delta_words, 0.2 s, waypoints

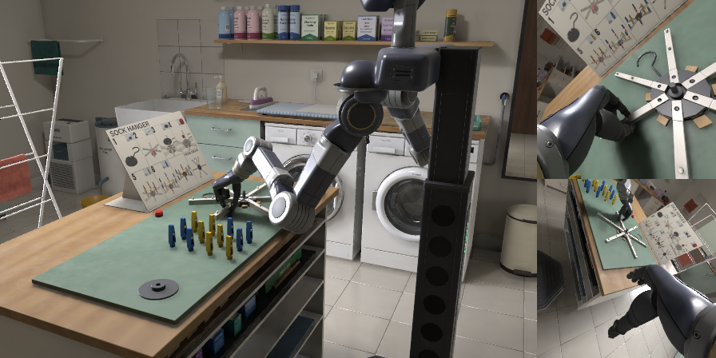R 312 431 1839, 0 100 0, -94 0 -33, 96, tips 15 -12 123, 21 106 124, 4 106 125, -13 107 122, -28 104 102. L -134 570 1532, -2 100 -1, 91 1 -42, 3, tips 15 -34 125, 16 -58 125, 7 -45 63, -10 -43 56, -22 -42 50. Base. Camera 603, 0 30 95, 100 1 0

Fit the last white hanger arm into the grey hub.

R right 0 L down 2 near 1 tipaway 0 close 3t501491497i501508497m500500500r500500500l500500500 B500500500
